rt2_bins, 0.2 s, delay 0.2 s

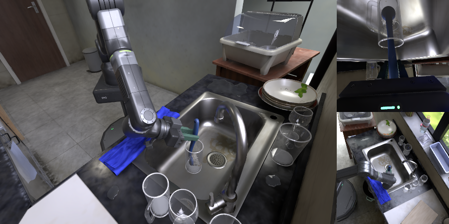R 557 356 748, -16 85 -50, -98 -19 0, 24. Camera 1000 263 1214, -79 2 -62, 8 99 -7

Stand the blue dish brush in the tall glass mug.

0 128 128 128 128 128 128 255
